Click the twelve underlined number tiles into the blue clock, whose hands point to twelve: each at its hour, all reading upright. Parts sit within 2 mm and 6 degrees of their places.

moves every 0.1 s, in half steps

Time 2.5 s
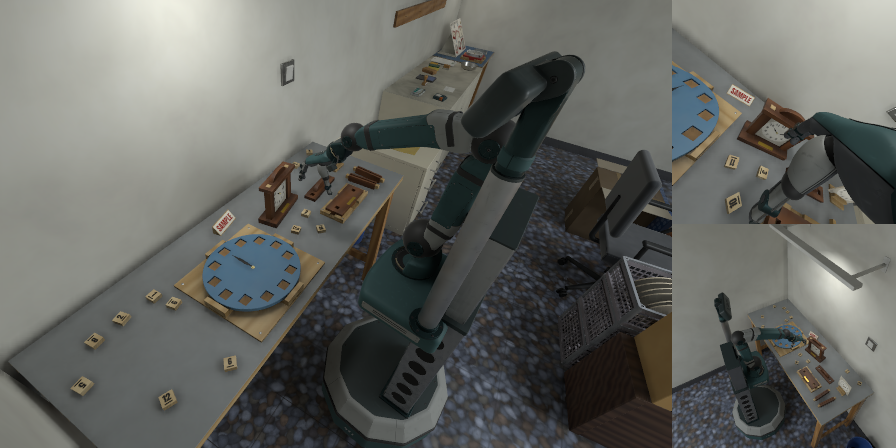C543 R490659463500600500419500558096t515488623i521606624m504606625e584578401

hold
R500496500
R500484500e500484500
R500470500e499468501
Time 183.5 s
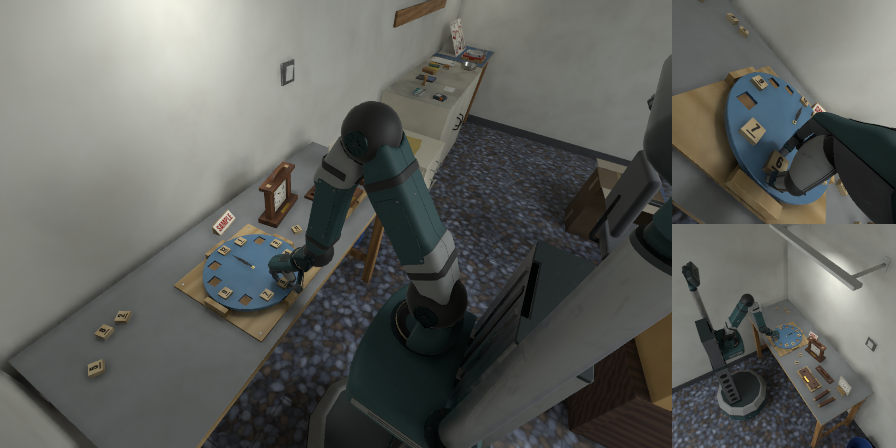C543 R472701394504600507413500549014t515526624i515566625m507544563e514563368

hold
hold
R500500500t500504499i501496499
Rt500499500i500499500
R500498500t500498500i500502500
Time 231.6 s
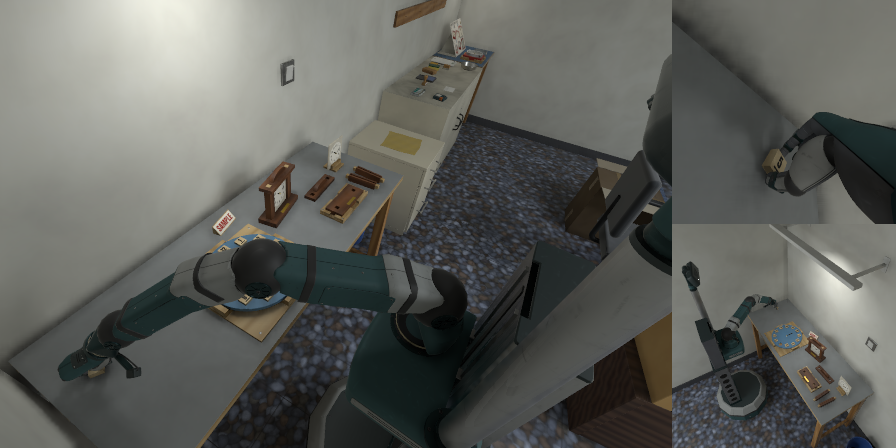C543 R367710329481592533414500449015t515525624i515567626m506543573e473610334

R498500501495506497500m500500497
R498502501486516493500t501510498i501490497m500500497
R497502503478528490500m500500497
R497500505471538488500m500500497
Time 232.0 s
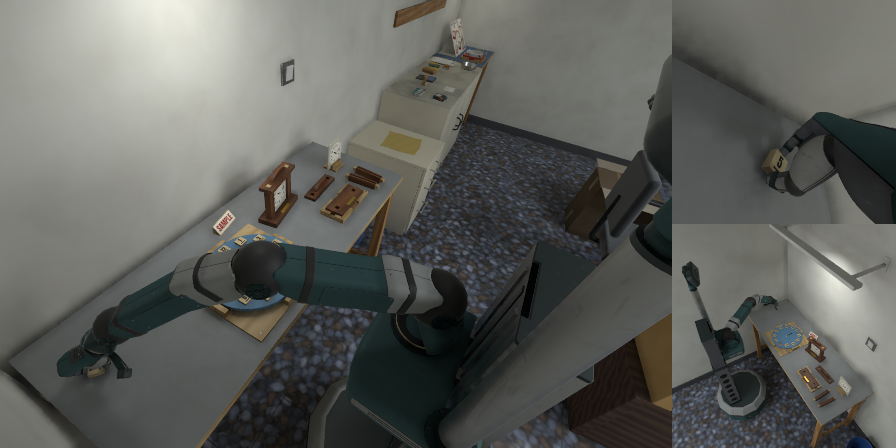C543 R366710329491597523407500464014t514526624i515566625m506544569e472612335

R496500508468542490500m500500497
R498500507470542492500
R498500504478532495500m500500497
R498498504486522499500
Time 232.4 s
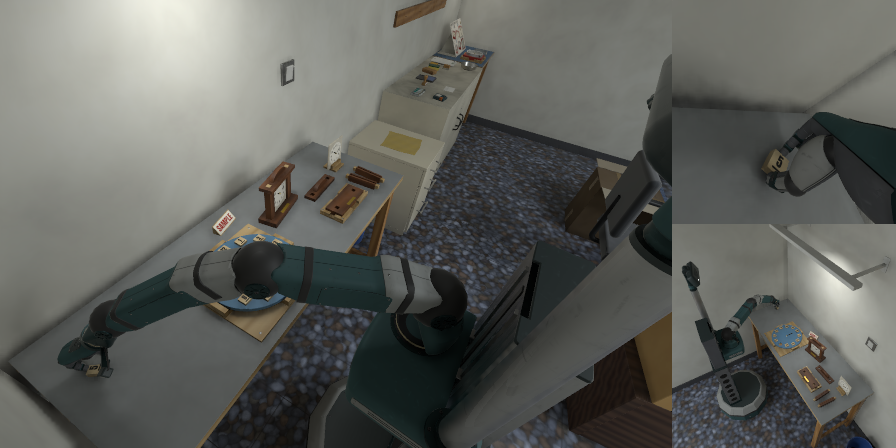C543 R366710330500600505401500490014t515526624i515566625m507544566e472614336

R500486503492512499500m500500497
R501470502
R503444500
R507428505i501491498m500501499
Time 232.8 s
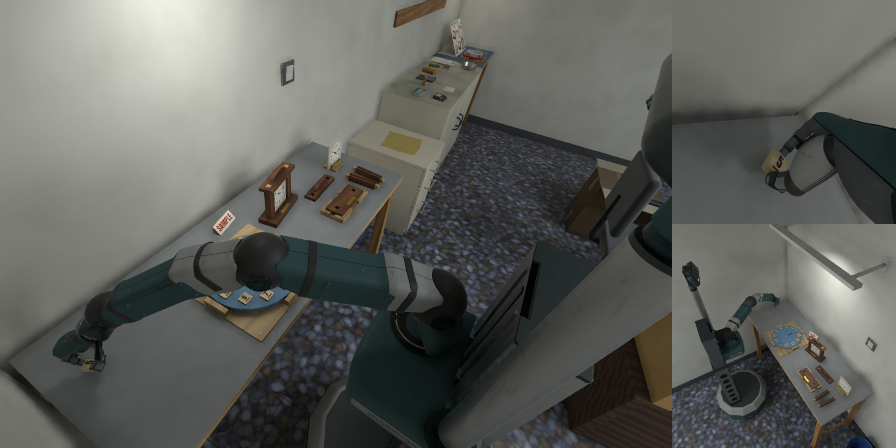C543 R367701330500600503400500494014t515526624i515566625m507544564e473609337

R527446519503500500500
R549474537503502500500
R573490556503504500500
R593496571504506499500
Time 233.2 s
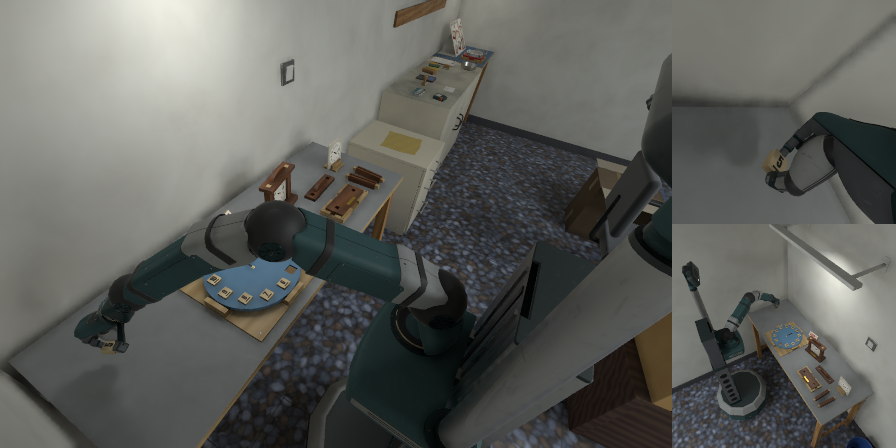C543 R379696339499600505400499496014t515526624i515566625m507545563e479594340

R603498576504506499500
R604500577504508499500
R602500579504510499500
R604500580504510499500
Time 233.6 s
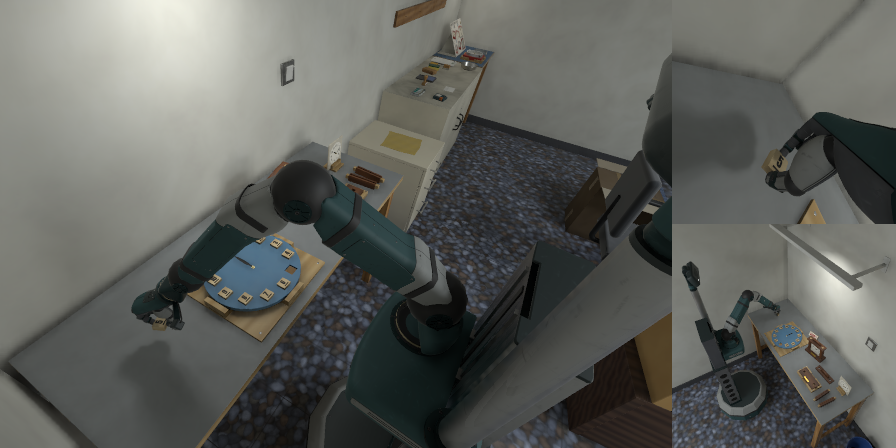C543 R402695356499600508400499502014t515526624i515566625m507545563e489579346

R604502580506510498500
R604502580506512498500
R603500583506514498500
R603500583506514498500
